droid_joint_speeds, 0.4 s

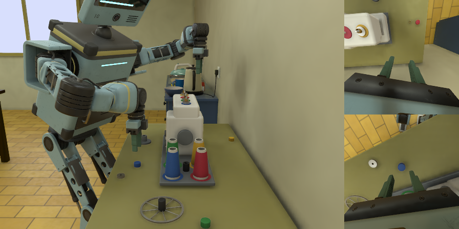R joints 106 32 -102 128 -107 81 -101, 341 -102 89, 0 0 -100, -32 95 0, 42. L joints 132 76 -81 116 -75 110 -126, 394 397 347, 0 0 -100, -20 98 0, 40. Torso joints 415. Base. Camera 968 -958 517, -46 85 -27, 88 48 0

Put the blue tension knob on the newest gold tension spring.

[-0.15, -0.02, -0.12, -0.11, -0.20, -0.10, -0.03, 0.62, 0.00, 0.00, 0.00, 0.00, 0.00, 0.00, 0.00, 0.63, 0.000, 0.000, 0.000, 0.000]
